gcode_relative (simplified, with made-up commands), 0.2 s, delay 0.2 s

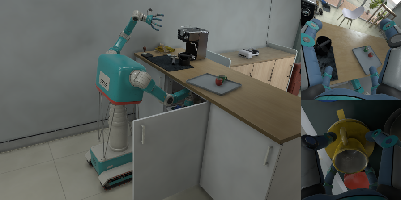R 590 -191 520, 2 1 -100, 47 -88 0, 68, tips 0 -41 123, 41 0 123, 0 41 123, -41 0 123. L 490 163 1247, 84 -48 -24, 10 -31 95, 120, tips 0 67 123, 66 0 123, 0 -66 123, -67 0 123. Base. Camera -788 -1763 1618, 48 77 -43, 86 -52 3

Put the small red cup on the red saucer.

T1 G91 G1 X-1.1 Y-0.6 Z3.7 A1.1 B-6.8 C-0.1 S68.7
T2 G91 G1 X0.0 Y0.0 Z0.0 A0.0 B0.0 C0.0 S119.9
